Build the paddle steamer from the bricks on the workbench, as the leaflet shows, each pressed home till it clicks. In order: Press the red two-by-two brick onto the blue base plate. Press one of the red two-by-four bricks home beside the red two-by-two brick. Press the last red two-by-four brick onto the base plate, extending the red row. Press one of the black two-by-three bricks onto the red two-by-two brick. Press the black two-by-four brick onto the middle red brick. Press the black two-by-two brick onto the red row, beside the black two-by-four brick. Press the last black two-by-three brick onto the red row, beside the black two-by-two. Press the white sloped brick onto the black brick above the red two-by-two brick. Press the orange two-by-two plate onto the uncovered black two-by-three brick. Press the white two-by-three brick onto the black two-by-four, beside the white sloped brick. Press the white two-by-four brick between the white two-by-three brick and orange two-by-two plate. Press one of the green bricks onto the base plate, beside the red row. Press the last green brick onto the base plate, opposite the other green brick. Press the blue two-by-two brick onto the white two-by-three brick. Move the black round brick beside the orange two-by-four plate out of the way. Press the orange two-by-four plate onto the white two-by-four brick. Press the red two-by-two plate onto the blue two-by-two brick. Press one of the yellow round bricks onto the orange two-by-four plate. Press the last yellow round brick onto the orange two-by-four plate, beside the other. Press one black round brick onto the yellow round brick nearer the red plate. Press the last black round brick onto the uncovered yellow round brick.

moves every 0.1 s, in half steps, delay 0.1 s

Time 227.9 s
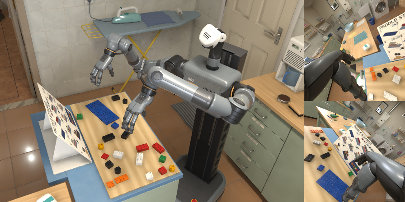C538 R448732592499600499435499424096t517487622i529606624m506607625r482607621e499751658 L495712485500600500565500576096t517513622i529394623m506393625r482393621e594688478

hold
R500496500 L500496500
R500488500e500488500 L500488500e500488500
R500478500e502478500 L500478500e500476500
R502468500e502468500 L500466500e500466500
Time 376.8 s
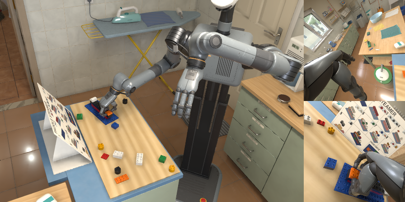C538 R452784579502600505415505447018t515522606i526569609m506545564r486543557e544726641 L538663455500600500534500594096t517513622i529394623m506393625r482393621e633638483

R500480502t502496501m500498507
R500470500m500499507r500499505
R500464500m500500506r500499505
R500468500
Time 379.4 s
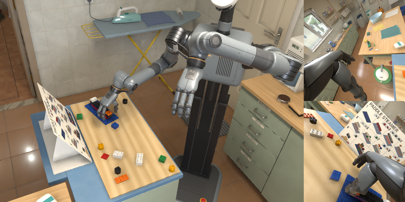C538 R456775566501600504424504435067t517507624i527589625m506592625r487540567e539726641 L538663456500600500534500594096t517513622i529394623m506393625r482393621e633638483

R529500401498468500500i500495500m500495500
R532500403496468501500t500499500i500500499m500499500
R532498403496470501500t500506500i500496500m500498500r500500499
R529498401496470501500t500501500i500498500r500500501
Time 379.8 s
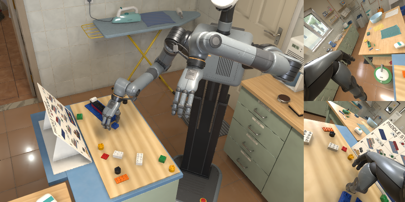C538 R462775544500600503441503420055t517511624i527583625m506584625r487540567e530729634 L538663456500600500534500594096t517513622i529394623m506393625r482393621e633638483

R529500401498470498500t500505499i500496500m500497499r500500499
R528500406498472498500t500499500i500499500m500499500r500500501
R526500412496474499500
R522508425496476501500i500501500
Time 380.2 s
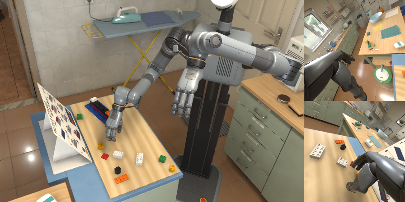C538 R468775523500600502460502409049t517515623i527580624m506581624r487540566e519732623 L538663456500600500534500594096t517513622i529394623m506393625r482393621e633638483

R520520440498480500500
R516528460498486500500
R510532473498492498500 L500500500
R503526487
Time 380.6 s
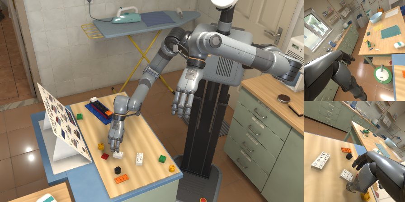C538 R472779510499600501474500404052t517513624i527581625m506581625r487540567e514734614 L538663455500600500534500594096t517513622i529394623m506393625r482393621e633638483

R502518498
hold
hold
hold
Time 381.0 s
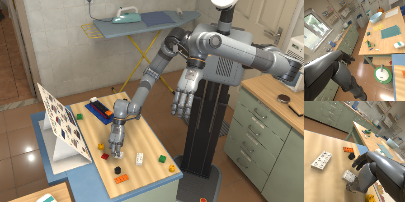C538 R473783508500600500475500403052t517513624i527581625m506581625r487540567e515734613 L538663455500600500534500594096t517513622i529394623m506393625r482393621e633638483

hold
hold
R498508498
R495518495
R495528495
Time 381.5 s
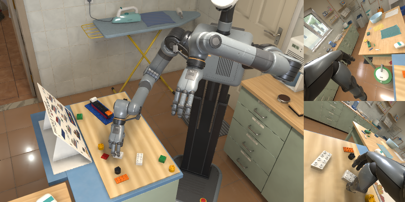C538 R473783508500600500475500403052t517513624i527581625m506581625r487540567e515734613 L538663455500600500534500594096t517513622i529394623m506393625r482393621e632638483

R495532495
R498526498
R500516500
R500508502
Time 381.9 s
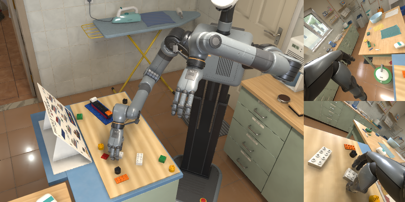C538 R472789507500600500475500403052t517513624i527581625m506581625r487540567e515735611 L538663455500600500534500594096t517513622i529394623m506393625r482393621e633638483

hold
R500500500
hold
Rt500503500i500497500m500497500
Rt500505500i500495500m500495500
Rt500505500m500495500
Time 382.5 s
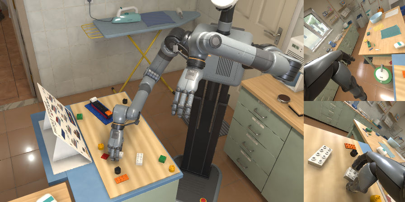C538 R472790507500600500475500403051t517513624i527580625m506581625r487540567e515735611 L538663455500600500534500594096t517513622i529394623m506393625r482393621e633638483

Rt500505500i500495500m500495500
Rt500504500i500495500m500495500
Rt500504500i500495500m500495500
Rt500504500i500495500m500495500
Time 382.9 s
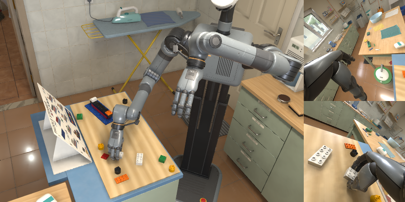C538 R472790507500600500475500403039t517519624i526574625m506574625r487540567e515735611 L538663455500600500534500594096t517513622i529394623m506393625r482393621e633638483

Rt500504500i500496500m500495500
Rt500505500i500495500m500495500
Rt500505500i500495500m500495500
Rt500506499i500498500m500497499r500500499
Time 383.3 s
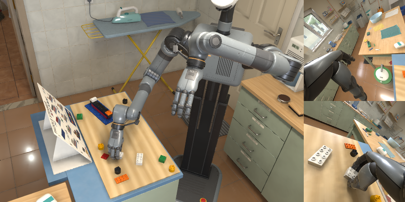C538 R472790507500600500475500403029t517523624i525568625m506568625r487540567e515735611 L538663455500600500534500594096t517513622i529394623m506393625r482393621e633638483

Rt501518495i499493498m500492497r500500497
Rt503529490i499487496m500487494
Rt504532488i499485495m500485493r500500497
Rt504532488i499483495m500483493r500500497
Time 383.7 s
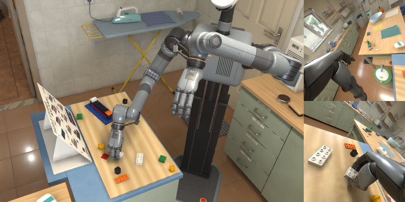C538 R472790507500600500475500403026t517526623i525568625m506568625r487540565e515735611 L538663455500600500534500594096t517513622i529394623m506393625r482393621e633638483

R500498500r500500497
R500492500r500500497
R500480502r500500497
R495464513500502500500
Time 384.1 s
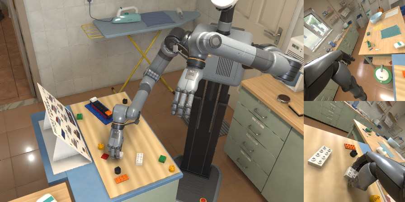C538 R472790507500600500475500403026t517526623i525568625m506568625r487540561e515735611 L538663455500600500534500594096t517513622i529394623m506393625r482393621e633638483

R488448527500506500500r500501497
R480436549500510500500
R472436570500512500500
R464450586502514500500r500501499
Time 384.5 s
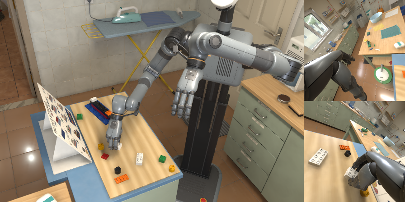C538 R468778515500600499470499405026t517526623i525568625m506568625r487541558e514733617 L538663455500600500534500594096t517513622i529394623m506393625r482393621e633638483

R460466595502518500500
R460484599500518498500
R460496599500518498500
R460500597500518500500e533482548
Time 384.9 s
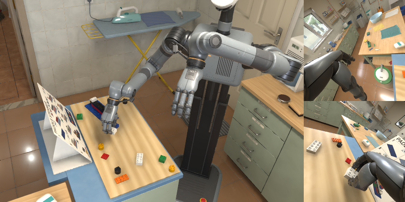C538 R460771536500600499458500409026t517526623i525568625m506568625r487542557e518728631 L538663455500600500534500594096t517513622i529394623m506393625r482393621e632638483

R460502597502518500500
R460502599502518500500
R460500597500518500500
R460500597500518500500
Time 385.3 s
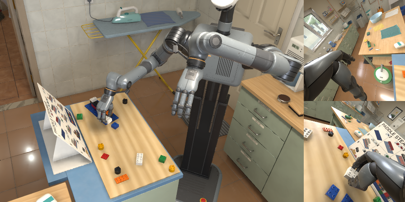C538 R451771557500600499446500416026t517526623i525568625m506568625r487542557e525723641 L538663455500600500534500594096t517513622i529394623m506393625r482393621e632638483

R459502599500518500500
R460502599502518500500
R460500597502518500500
R463500590500516500500
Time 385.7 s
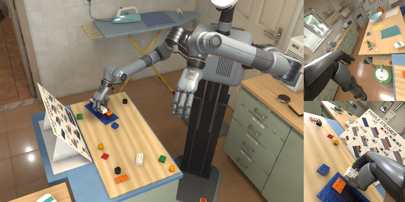C538 R443771578501600499435500424026t517526623i525568625m506568625r487542557e529718648 L538663455500600500534500594096t517513622i529394623m506393625r482393621e632638483

R467502583500514500500
R472502570500512500500
R479502552500510500500
R487512534502506500500
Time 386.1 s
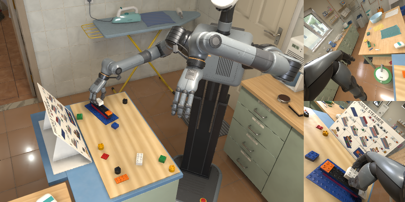C538 R436772595501600499428500431026t517526623i525568625m506568625r487542557e531714652 L538663456500600500534500594096t517513622i529394623m506393625r482393621e632638483

R492520518502504500500
R497520505
R500516502
hold
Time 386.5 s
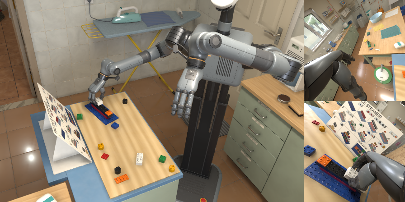C538 R434775598501600499426500433026t517526623i525568625m506568625r487542557e531714652 L538663455500600500534500594096t517513622i529394623m506393625r482393621e632638483

R500502500
hold
hold
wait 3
R500500502498500502500
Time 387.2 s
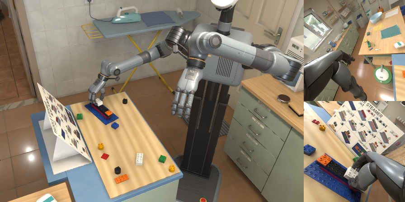C538 R434776598501600499426500433026t517526623i525568625m506568625r487542557e531715652 L538663455500600500534500594096t517513622i529394623m506393625r482393621e632638483

R502502502
R502504502498500502500
R502504502498498502500
R502504502
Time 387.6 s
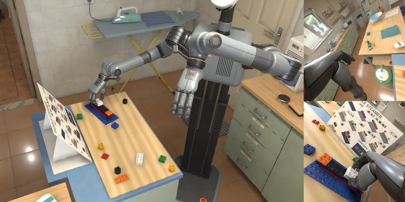C538 R435776598499600498426498432026t517526623i525568625m506568625r487542557e532715652 L538663455500600500534500594096t517513622i529394623m506393625r482393621e632638483

R500504500
R498506500
hold
R500506498
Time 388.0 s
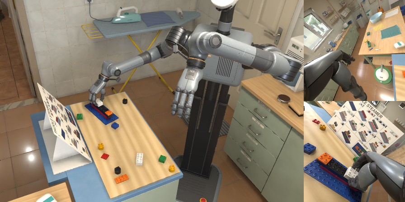C538 R435777599499600498427498432026t517526623i525568625m506568625r487542557e532715652 L538663455500600500534500594096t517513622i529394623m506393625r482393621e632638483

R500508500
R500512500
R500518500
R500524500
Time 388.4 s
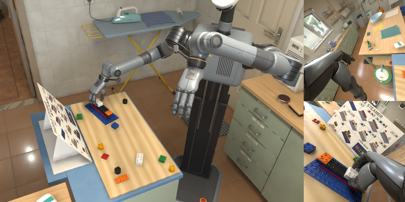C538 R434778598498600498427497432025t517526623i525567625m506567624r487542557e532715651 L538663455500600500534500594096t517513622i529394623m506393625r482393621e632638483

R500530500
R500532500
R500534500
R500534498
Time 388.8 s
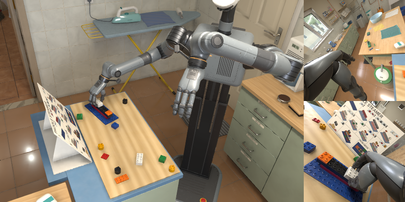C538 R434779598497600498427497432025t517525623i525567624m506567624r487542557e532716651 L539662456500600500534500594096t517513622i529394623m506393625r482393621e632638483

L489502498
R500534500
hold
Rt503526492i499488497m500488496
R500526500t501509498i500496499m500496499
R500518500t500499500i500501500m500501500
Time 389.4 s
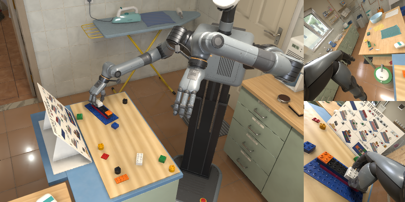C538 R434779598497600498427497432026t516524623i525566624m506566624r487542557e532716650 L539663455500600500534500594096t517513622i529394623m506393625r482393621e633638483

R502510500t500499500 L490500500
R500498502t500499500i500502500m500502500 L492500502
R502488502t500499500i500502500m500502500
R502486502t500496500i501506500m500506500r500499501
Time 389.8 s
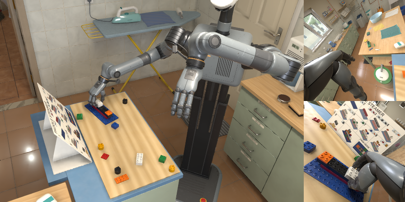C538 R434780598499600498427498432031t516521623i525569624m506568624r487542557e532716651 L537663455500600500534500594096t517513622i529394623m506393625r482393621e633638483

R502484500t501490500i501511500m500511500r500499505
R500480500i501510500m500511500r500498506
R500472498t501494500i501507500r500499506
R503466495500502500500r500500505
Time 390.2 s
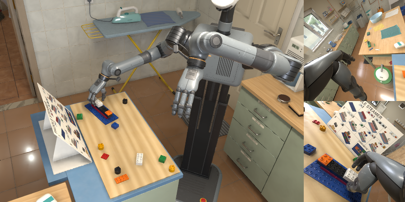C538 R435776598499600498427498432050t517513623i526579624m506579624r487540562e532715652 L538663455500600500534500594096t517513622i529394623m506393625r482393621e633638483

R514472480500506500500
R527486463500510500500r500500502
R540494440500514500500t500501500r500500501e530536471
R549498424500516500500e538548459 L502500498
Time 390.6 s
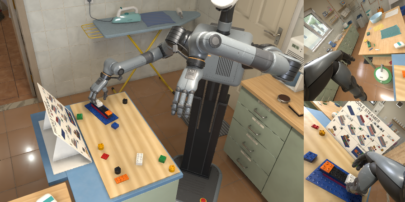C538 R438771593499600498423498436053t517512623i527581624m506581624r487540566e535715652 L538663456500600500534500594096t517513622i529394623m506393625r482393621e632638483

R555500414502518500500e540552448
R556498412502520500500e531540456
R558498411500522500500e519526467
R559498413500522500500e505518478
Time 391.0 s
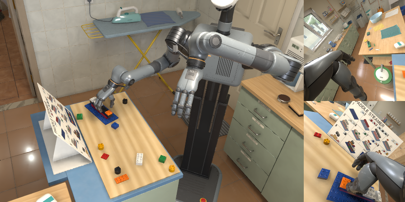C538 R450771574499600499415498448052t517513623i527581624m506581624r487540566e543725642 L538663455500600500534500594096t517513622i529394623m506393625r482393621e632638483

R559498413500520500500e492514481
R558500411500520500500e491522469
R558500411500520498500e485526460
R558500411500520498500e485528452
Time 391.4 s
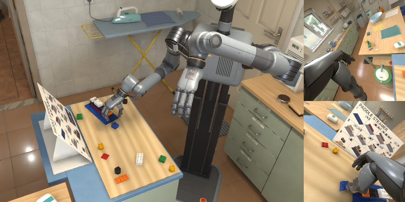C538 R463771555499600499408498462052t517513623i527581624m506581624r487540566e543729637 L538663456500600500534500594096t517513622i529394623m506393625r482393621e632638483

R558500411500520500500e477526450
R559500413502520500500e476528440
R557500414502520500500e467526436
R558500411500520498500e472526428
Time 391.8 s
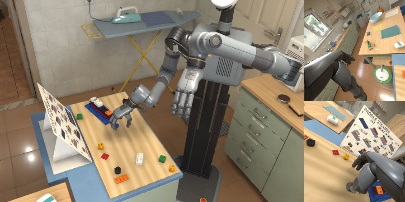C538 R476771536499600500403499476052t517513623i527581624m506581624r487540566e539735625 L538663455500600500534500594096t517513622i529394623m506393625r482393621e632638483

R559500413500520498500e469522423
R559500413500520498500e477520415
R557502416500518500500e475514413
R554506418500518500500e473508416
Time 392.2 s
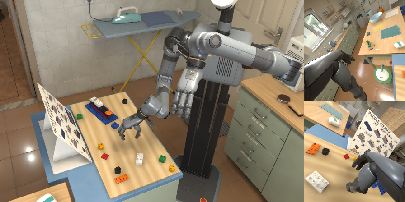C538 R488771517499600499400499492052t517513623i527581624m506581624r487540566e533740609 L538663455500600500534500594096t517513622i529394623m506393625r482393621e633638483

R544520433500516500500e476502428
R537536445500512498500e482498445
R526542461500508498500e484496463
R517538476500506498500e490498475
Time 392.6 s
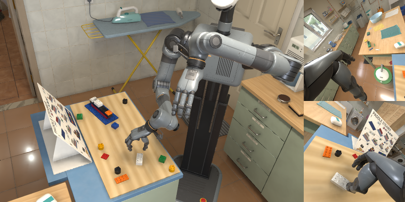C538 R497777503499600500400499503052t517513623i527581624m506581624r487540566e528741593 L538663455500600500534500594096t517513622i529394623m506393625r482393621e632638483

R508528490
R503516495
R502508500
hold
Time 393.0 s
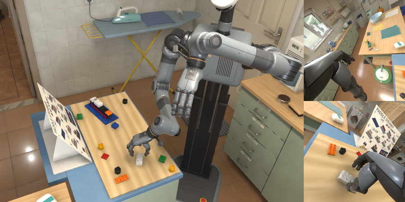C538 R499782501499600500400499505052t517513623i527581624m506581624r487540566e527741590 L538663455500600500534500594096t517513622i529394623m506393625r482393621e632638483

hold
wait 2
R500508500t500505500i500495500m500496500
R500520500
R502532502t500505500m500496500
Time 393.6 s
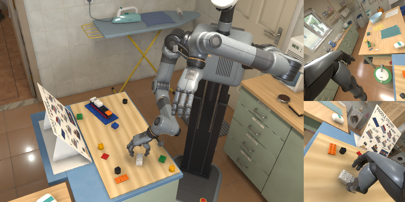C538 R499783501500600500400500505051t517513623i527580624m506580624r487540566e527741590 L538663455500600500534500594096t517513622i529394623m506393625r482393621e632638483

R502536502t500504500i500495500m500496500
R500530500t500504500m500496500
R500518500i500496500m500496500
Rt500503500i500496500m500496500
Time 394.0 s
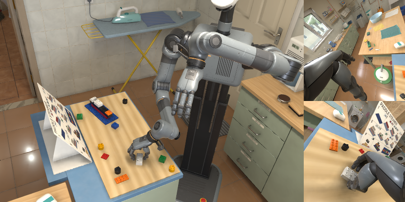C538 R499790501500600500400500505039t517519623i526573624m506575624r487540566e528741590 L538663455500600500534500594096t517513622i529394623m506393625r482393621e632638483

Rt500503500i500496500m500496501
R500500500t500504500i500496500m500496501
Ri500496500m500496500
Rt500499500i500496500m500495500
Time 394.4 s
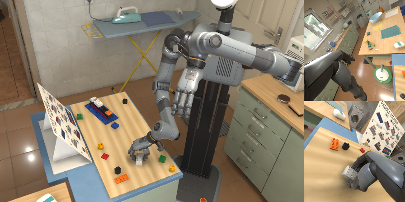C538 R499791501500600500400500505032t517522623i526569624m506571624r487540566e528741590 L538663455500600500534500594096t517513622i529394623m506393625r482393621e632638483

Ri500501500m500497500
Rt501512498i500495499m500495498r500500499
Rt502526493i499490497m500491496r500500497
Rt503534488i499485495m500487494
Rt503531489i499485495m500486494r500500497
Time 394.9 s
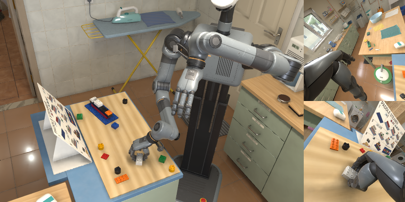C538 R499791501500600500400500505027t517524623i525567624m506567624r487541565e528741590 L538663455500600500534500594096t517513622i529394623m506393625r482393621e632638483

Rt503531489i499483495m500484494r500500497
hold
Rr500500497
R500492500
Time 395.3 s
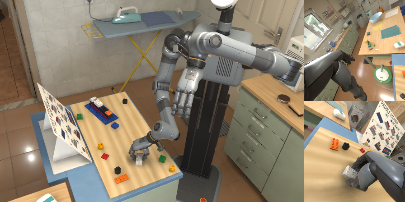C538 R499791501500600500400500505026t517525623i525567624m506567625r487541561e528741590 L538663455500600500534500594096t517513622i529394623m506393625r482393621e632638483

R498480502500498500500r500501497
R493460514500496500500
R484446528500494500500
R470438550500488500500t504531489r500501498e475492553
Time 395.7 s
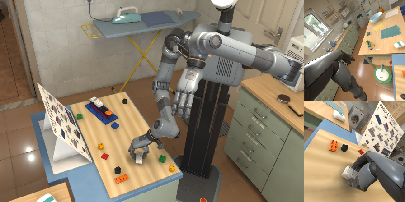C538 R499786502500600500400500503026t516525623i525567624m506567625r487541558e527741592 L538663455500600500534500594096t517513622i529394623m506393625r482393621e632638483

R456440567500482500500e466486577
R446456582500478500500e468478595
R442474591500478500500e473468608
R441488593500478500500
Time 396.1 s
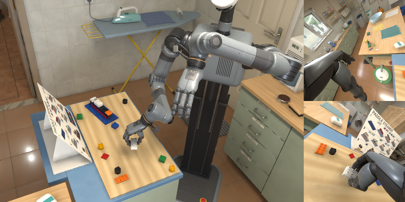C538 R490774515500600499400500491026t517525623i525567624m506567625r486542556e521738608 L538663455500600500534500594096t517513622i529394623m506393625r482393621e632638483

R443498593500476500500
R442502591500476500500
R442500591500476500500
R441500593500476500500e497422597
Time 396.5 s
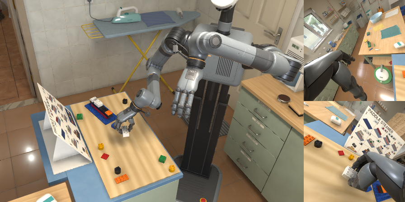C538 R477773535500600499404500473026t517525623i525567624m506567625r486542556e518727632 L538663455500600500534500594096t517513622i529394623m506393625r482393621e632638483

R441500593498478500500e499416588
R443500593498478500500
R443502593500476500500
R441502593500476500500
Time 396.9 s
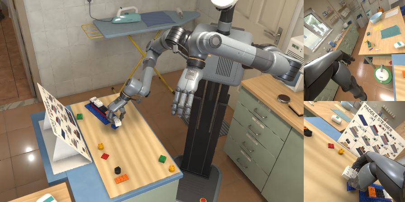C538 R465773555500600499410500457026t517525623i525567624m506567625r486542556e518710651 L538663455500600500534500594096t517513622i529394623m506393625r482393621e633638483

R441502593500478500500
R444500588500478500500
R450500579498480500500
R459500566498484500500e488444513
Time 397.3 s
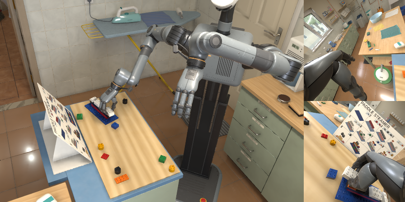C538 R452773575501600499419500441026t517525623i525567624m506567625r486542556e517691660 L538663455500600500534500594096t517513622i529394623m506393625r482393621e633638483

R469500552500488500500e489458507
R479502533500492500500e492478502
R488504519500496500500t505531489r500501500e500498500
R495508507e502506500
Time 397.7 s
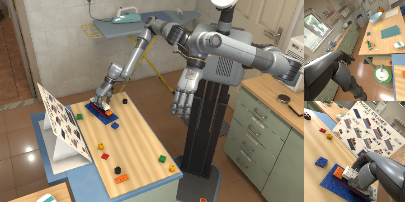C538 R445773586501600498425499433026t517525623i525567624m506567625r486542556e514682662 L538663455500600500534500594096t517513622i529394623m506393625r482393621e633638483

R500510502e499512496
R502508500e500508498
R502504500500498500500e500506498
hold
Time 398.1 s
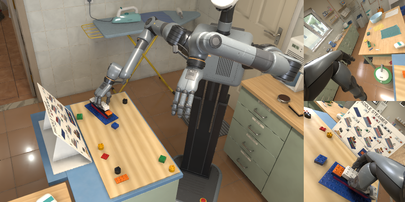C538 R444775587501600498426500433026t517525623i525567624m506567624r486543556e515683662 L538663455500600500534500594096t517513622i529394623m506393625r482393621e632638483

hold
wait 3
R498502500
R498506500500498502500
R498506502
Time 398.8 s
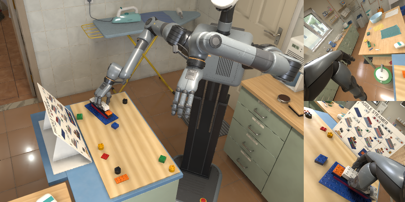C538 R444775587501600498426500432026t517525623i525567624m506567624r486543556e515683662 L538663455500600500534500594096t517513622i529394623m506393625r482393621e632638483

R498506502500498502500
hold
R500504500
R500504500
